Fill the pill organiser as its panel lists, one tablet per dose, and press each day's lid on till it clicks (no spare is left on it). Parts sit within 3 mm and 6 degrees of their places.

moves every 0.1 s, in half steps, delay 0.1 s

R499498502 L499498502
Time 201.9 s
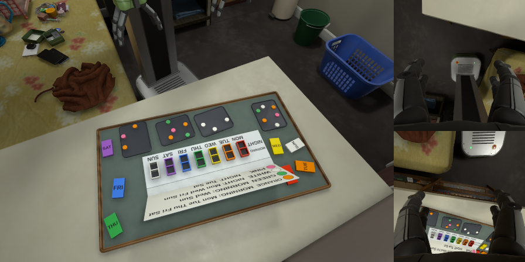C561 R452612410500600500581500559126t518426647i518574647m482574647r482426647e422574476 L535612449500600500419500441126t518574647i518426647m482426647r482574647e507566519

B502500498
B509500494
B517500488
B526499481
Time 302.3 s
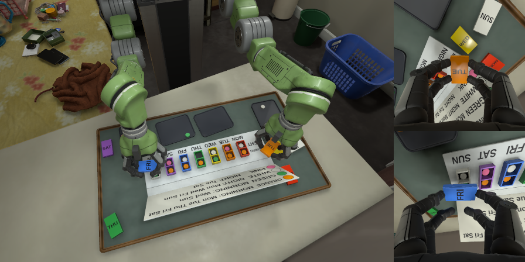C561 R468647299508595468597500524055t518466646i518538646m482517643r482483643e446618389 L558648318500600500578500438030t518523647i518477646m482477646r482523646e544603392

R542500518503428499500 L447500510500452500500
R542498518503428499500 L446498507500452500500
R541498516500428500500 L446500507502452501500
R541500516498428499500 L448500506499452502500
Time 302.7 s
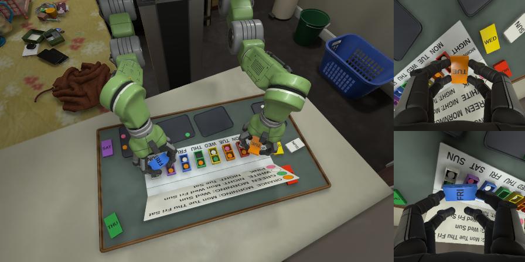C561 R478647303523595478571500571055t518466646i518538646m482517643r482483643e446616387 L546648320500600500595500470030t518523647i518477646m482477646r482523646e539606394

R543500516500428500500 L450502502499452502500
R543500516500428500500 L451502500502456501500
R544502515500428500500 L455502500500458500500
R544504515500432500500 L461504500499462502500
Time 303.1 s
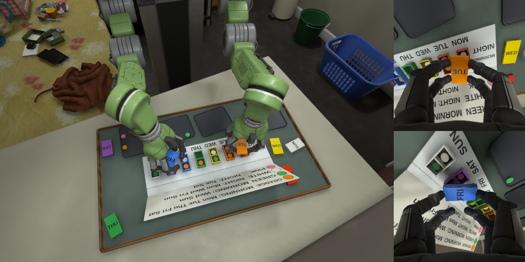C561 R488648306531595493523500597055t518466646i518538646m482517643r482483643e448612382 L536649320500600500600500504030t518523647i518477646m482477646r482523646e534609393

R539504515500436500500 L468508499500468500500
R534506513501446498500 L475508499500476500500
R526510510501456498500 L479510498499482502500
R518512509498470499500 L487510499499488502500
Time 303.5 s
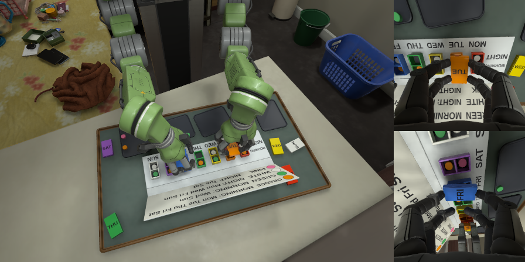C561 R495649309532595507482499598055t518466646i518538646m482517643r482483643e452607377 L530651319499600500597501523030t518523647i518477646m482477646r482523646e532611393

R510512506498484499500 L495510502500494500500
R505510504500494500500 L499506504
R501504503500498500500
hold
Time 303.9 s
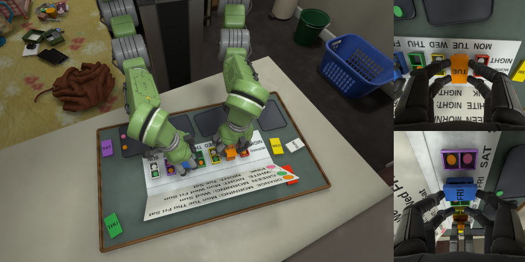C561 R497652310531595509474499597055t518466646i518538646m482517643r482483643e453607376 L529653319499600500597500526030t518523647i518477646m482477646r482523646e532612393

hold
hold
R499498502
L502500501
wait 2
Re501508496
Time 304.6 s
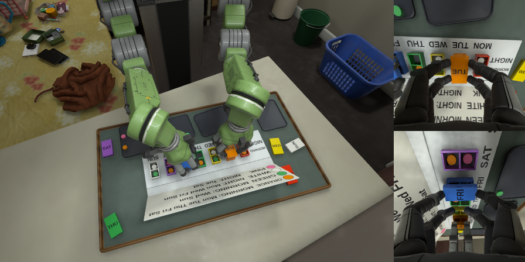C561 R497652310531595509474500597055t518466646i518538646m482517643r482483643e453607376 L529653319499600500597501526030t518523647i518477646m482477646r482523646e532612393

R499504502 L501504503500502500500
R497508501 L501510503
R497508501 L499508502
R499506502 L499506502
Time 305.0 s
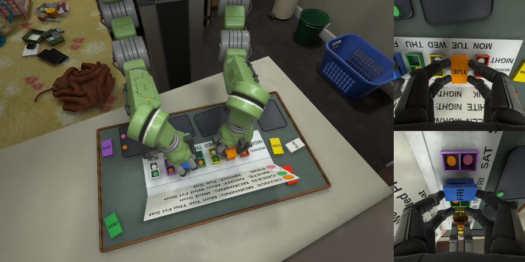C561 R496653309531595509475500597055t518466646i518538646m482517643r482483643e453609376 L529654319499600500597501525030t518523647i518477646m482477646r482523646e532614393

R499504502 L501502503
L501500503
hold
hold
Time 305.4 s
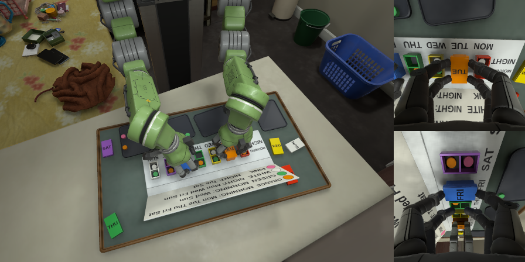C561 R496654309531595509475500597055t518466646i518538646m482517643r482483643e452609376 L529655319499600500597501525030t518523647i518477646m482477646r482523646e532614393

hold
R501502503500502500500 L499502502500502500500
R501504503 L499504502
R501508503 L499508502
R501510503 L499510502
